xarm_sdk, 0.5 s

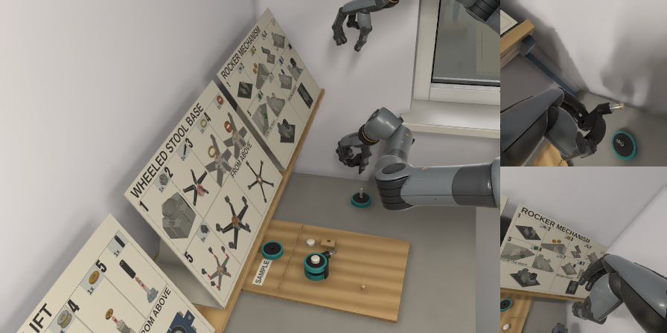R 584 -32 1379, 15 6 -99, 97 -19 14, 31, tips 17 23 123, 26 71 125, 6 70 124, -13 40 66. L 611 -141 929, 1 0 -100, -97 25 -1, 41, tips 16 -16 124, 26 -75 125, 6 -72 124, -14 -43 57. Base. Camera 74 1160 1956, 47 -66 -59, -85 -52 -10
right.set_servo_cartesian([583.6, -32.1, 1379.4, 172.0, -5.0, 79.4])
right.set_gripper_position(277)
right.move_thumb(16.5, 22.7, 123.5)
right.move_index(25.7, 70.9, 124.5)
right.move_middle(5.6, 70.1, 124.2)
right.move_ring(-13.1, 40.4, 66.2)
left.set_servo_cartesian([610.5, -141.2, 929.4, -179.5, 0.2, -104.3])
left.set_gripper_position(365)
left.move_thumb(15.9, -15.8, 123.7)
left.move_index(26.1, -74.9, 125.0)
left.move_middle(5.6, -71.9, 124.0)
left.move_ring(-13.6, -43.2, 56.6)
base.move(0.0, 0.0, 0.0)

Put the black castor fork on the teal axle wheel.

right.set_servo_cartesian([583.8, -32.6, 1379.3, 172.0, -5.0, 79.3])
right.set_gripper_position(282)
right.move_thumb(16.6, 22.5, 123.5)
right.move_index(25.5, 70.9, 124.5)
right.move_middle(5.6, 69.9, 123.9)
right.move_ring(-13.3, 40.7, 66.3)
left.set_servo_cartesian([610.1, -141.3, 873.2, -179.5, 0.2, -104.3])
left.set_gripper_position(227)
left.move_thumb(18.8, -40.7, 118.7)
left.move_index(25.1, -60.9, 121.9)
left.move_middle(5.6, -60.9, 121.0)
left.move_ring(-13.6, -43.2, 56.7)
